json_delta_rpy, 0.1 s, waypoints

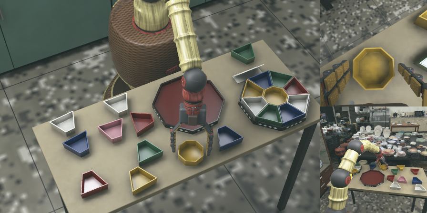R 750 -301 834, 32 -23 -92, -60 -80 0, 109. Camera 1572 -971 2439, -51 34 -79, 56 83 -1

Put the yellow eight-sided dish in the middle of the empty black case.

{"arm": {"position": {"x": 1.0, "y": -0.7, "z": -3.3}, "rotation": {"roll": -0.3, "pitch": -0.1, "yaw": 0.5}}}
